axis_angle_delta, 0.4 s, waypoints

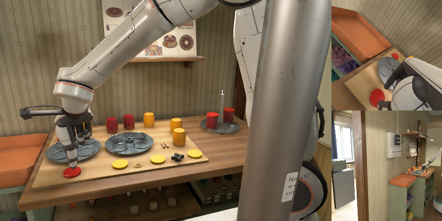R 469 421 67, 0 0 -100, 97 23 0, 19, tips 21 38 177, 22 95 178, 9 62 105, -14 57 94, -30 56 85. Base. Camera -219 321 443, 90 -28 -32, -30 -96 1

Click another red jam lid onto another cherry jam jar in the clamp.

position: 0.0 -0.1 -2.9; rotation: 0.45 -0.89 0.00 0.4; thumb: 0.0 0.0 0.0; index: -0.1 0.0 0.0; middle: 0.0 0.0 0.0; ring: 0.0 0.0 0.0; little: 0.1 0.0 0.0
